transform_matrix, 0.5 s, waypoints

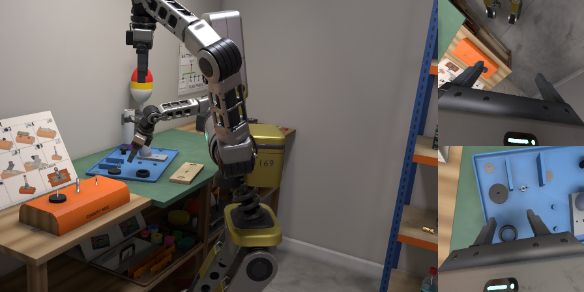R 374 -482 86, 36 -21 -91, -18 -97 16, 66. L 308 147 514, 0 0 -100, 0 100 0, 110. Base. Camera 241 1430 696, -11 -95 -28, -99 10 7
right matrix: 0.914 -0.180 0.362 0.374 -0.107 -0.971 -0.214 -0.482 0.390 0.157 -0.907 0.086; gripper: 0.066
left matrix: -1.000 0.000 0.000 0.308 0.000 1.000 -0.003 0.147 0.000 -0.003 -1.000 0.514; gripper: 0.110
base: 0.000 0.000 0.000

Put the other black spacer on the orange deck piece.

right matrix: 0.653 -0.670 0.353 0.430 -0.548 -0.740 -0.390 -0.473 0.522 0.061 -0.851 0.079
left matrix: -1.000 0.000 -0.001 0.308 0.000 1.000 -0.003 0.147 0.001 -0.003 -1.000 0.514
